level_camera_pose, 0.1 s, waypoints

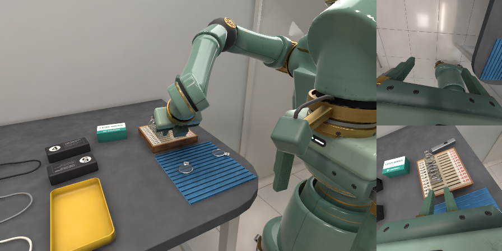R -52 288 588, -25 69 67, 94 1 34, 22. L 157 222 218, 0 100 0, -33 0 94, 110. Camera 358, 0 42 91, 100 1 0
R487572397475569567594501534022 L539555304500600500467500594110

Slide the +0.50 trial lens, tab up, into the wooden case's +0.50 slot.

R489571394485584551596501527022 L539555305500600500467500594110
